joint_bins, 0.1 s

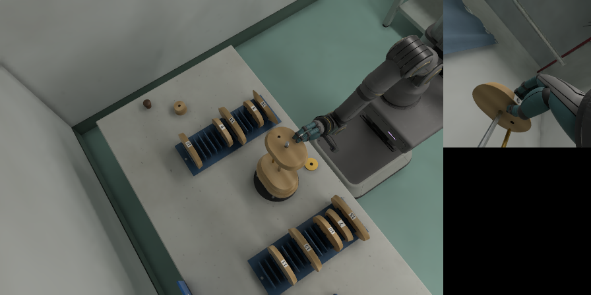R joints -5 33 -8 126 2 -110 4, 552 -2 344, 100 -1 6, -6 0 100, 13, tips 13 27 104, 18 53 105, 4 53 105. Torso joints 484. Base. Camera 896 233 1302, -15 -33 -93, -84 54 -6

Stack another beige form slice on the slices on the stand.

128 131 128 127 128 126 128 0 128 128 128 128 128 128 128 128 128 128 128 128 128
